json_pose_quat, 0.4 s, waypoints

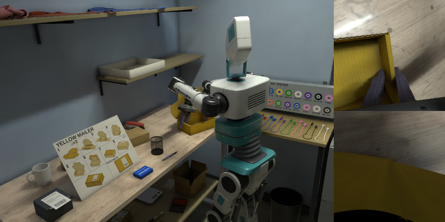R 448 -196 37, 0 -1 -100, -16 -99 1, 9. L 483 29 34, 6 34 -94, 14 93 35, 25. Base. Camera -863 1316 850, 71 -61 -35, -66 -75 -5
{"right": {"position": [0.448, -0.196, 0.037], "rotation": [0.004, 0.997, -0.080, 0.002], "gripper": 0.009}, "left": {"position": [0.483, 0.029, 0.034], "rotation": [0.016, 0.076, 0.981, 0.177], "gripper": 0.025}, "base": [0.000, 0.000, 0.000]}

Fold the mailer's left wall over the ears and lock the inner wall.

{"right": {"position": [0.448, -0.193, 0.037], "rotation": [-0.002, 0.997, -0.078, 0.002], "gripper": 0.000}, "left": {"position": [0.481, 0.029, 0.032], "rotation": [0.008, 0.078, 0.990, 0.120], "gripper": 0.024}}
